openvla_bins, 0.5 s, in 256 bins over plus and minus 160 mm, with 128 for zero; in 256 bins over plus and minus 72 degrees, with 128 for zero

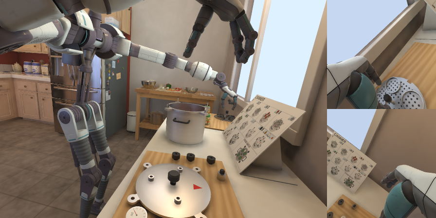R 137 -147 418, -9 97 24, 99 11 -6, 119, tips 21 -14 152, 34 129 154, 9 130 155. L 530 -16 1286, -8 97 23, -79 -20 58, 36, tips 22 -19 153, 21 -97 155, 8 -54 93. Base. Camera 1213, 8 -97 -24

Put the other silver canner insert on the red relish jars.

128 128 128 128 128 128 255 128 128 128 128 128 128 128 128 128 128 138 131 128 128 128 60 128 122 128 129 133 128 128 128 128 128 128 128
